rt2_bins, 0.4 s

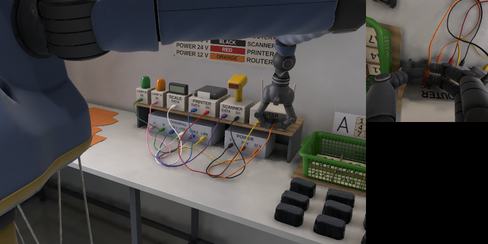R 782 -521 153, 13 8 -99, -5 100 7, 5, tips 0 -16 159, 15 12 158, -15 12 161. Base. Camera -550 -763 662, 85 39 -35, 42 -91 0

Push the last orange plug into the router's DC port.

0 124 128 127 128 128 128 255 128 125 130 128 130 129 128 132 130 128 128 128
